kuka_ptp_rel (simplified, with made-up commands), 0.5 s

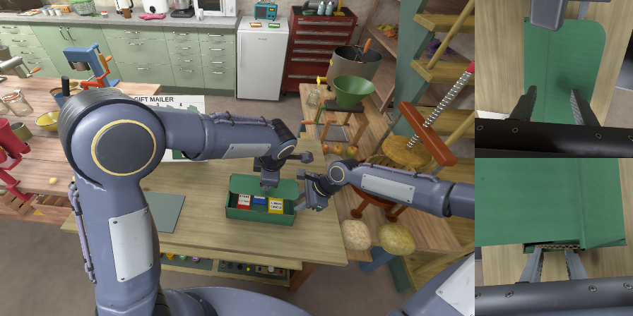R joints 31 48 45 103 -44 45 -60, 479 -115 93, 5 38 -92, 99 7 8, 31. L joints -40 33 -6 98 -29 53 -35, 461 5 222, 26 2 -97, -96 -7 -26, 50. Torso joints 527. Base. Head 11 47. Camera 51 15 741, 67 14 -73, 20 -98 0

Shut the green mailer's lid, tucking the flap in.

R: PTP_REL {A1 -0.41, A2 0.66, A3 -0.57, A4 -0.34, A5 -0.60, A6 -0.10, A7 -0.22}
R: GRIP(30.5)
L: PTP_REL {A1 -3.55, A2 3.01, A3 -4.52, A4 7.48, A5 -7.82, A6 -12.47, A7 9.63}
L: GRIP(49.7)
